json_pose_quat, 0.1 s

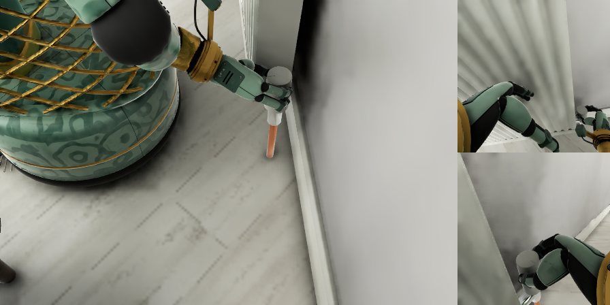R 384 -145 238, 69 38 -62, 48 -88 -1, 34, tips 13 16 104, 18 62 105, 3 62 105. L 289 -15 483, 11 -36 -93, -93 -36 2, 81, tips 13 10 103, 18 -89 104, 3 -89 105. Camera 289 -577 766, 1 50 -86, 100 -6 -2
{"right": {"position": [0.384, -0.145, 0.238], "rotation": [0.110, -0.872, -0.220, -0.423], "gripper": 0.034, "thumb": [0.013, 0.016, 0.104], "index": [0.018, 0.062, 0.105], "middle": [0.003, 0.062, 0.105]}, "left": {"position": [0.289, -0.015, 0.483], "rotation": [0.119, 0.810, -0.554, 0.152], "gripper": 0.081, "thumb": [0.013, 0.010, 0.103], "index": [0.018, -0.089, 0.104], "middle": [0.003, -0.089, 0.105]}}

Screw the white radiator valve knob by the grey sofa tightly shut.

{"right": {"position": [0.384, -0.144, 0.238], "rotation": [0.082, -0.885, -0.159, -0.430], "gripper": 0.019, "thumb": [0.016, 0.046, 0.094], "index": [0.017, 0.042, 0.100], "middle": [0.003, 0.051, 0.101]}, "left": {"position": [0.289, -0.015, 0.482]}}
